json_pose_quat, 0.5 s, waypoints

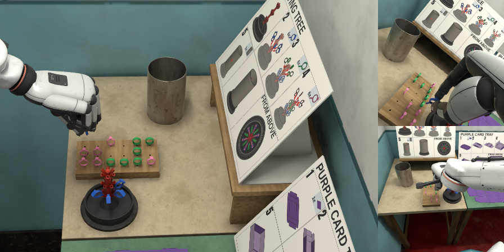R 561 38 161, 19 -8 -98, 91 -37 20, 0, tips 21 54 177, 23 80 178, 9 64 90, -14 61 80, -31 59 72. Base. Camera 134 -906 1157, 44 57 -69, 83 -56 6
{"arm": {"position": [0.561, 0.038, 0.161], "rotation": [0.084, 0.825, 0.556, 0.057], "gripper": 0.000, "thumb": [0.021, 0.054, 0.177], "index": [0.023, 0.080, 0.178], "middle": [0.009, 0.064, 0.090], "ring": [-0.014, 0.061, 0.080], "little": [-0.031, 0.059, 0.072]}, "base": [0.000, 0.000, 0.000]}

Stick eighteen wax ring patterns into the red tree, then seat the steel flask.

{"arm": {"position": [0.553, 0.039, 0.143], "rotation": [0.102, 0.914, 0.385, 0.082], "thumb": [0.022, 0.064, 0.174], "index": [0.025, 0.071, 0.175], "little": [-0.030, 0.059, 0.073]}}
